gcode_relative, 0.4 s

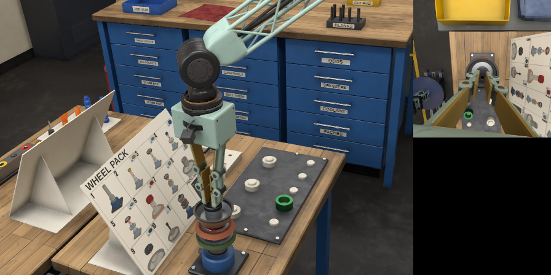R 770 510 216, 0 0 -100, 99 -13 0, 15. Camera 239 1397 977, 44 -74 -50, -88 -46 -9

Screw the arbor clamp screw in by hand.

G91 G1 X-0.3 Y-0.3 Z-0.3 A0.0 B0.0 C-30.3 S25.6
